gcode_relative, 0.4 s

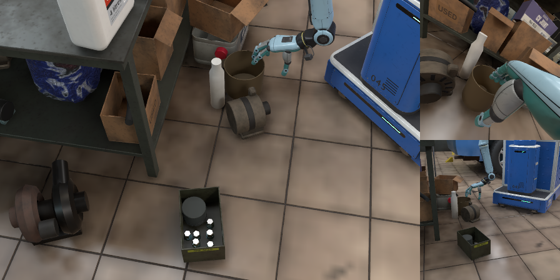R 554 -375 156, 25 -14 -96, 60 -75 26, 107, tips 18 -4 148, 25 120 149, 5 120 149, -15 120 145, -32 80 131. Camera 1464 654 1604, -29 -49 -82, -83 56 -4

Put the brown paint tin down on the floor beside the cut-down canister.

G91 G1 X-9.0 Y13.4 Z53.3
